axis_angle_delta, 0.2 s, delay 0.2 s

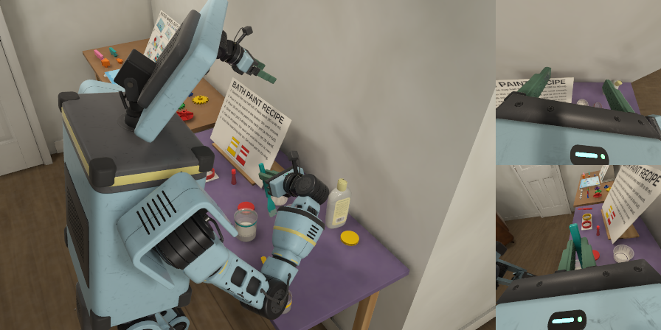R 404 62 280, -15 93 -34, 99 17 3, 13. L 552 309 487, 80 -16 -58, -20 -98 0, 98. Base. Camera -165 -832 1127, 39 69 -61, 87 -49 0

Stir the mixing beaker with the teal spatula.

right position: 2.8 -3.0 -5.1; rotation: -0.97 -0.25 0.00 17.5; gripper: 0.0
left position: 0.0 0.0 0.0
base: 0.0 0.0 0.0
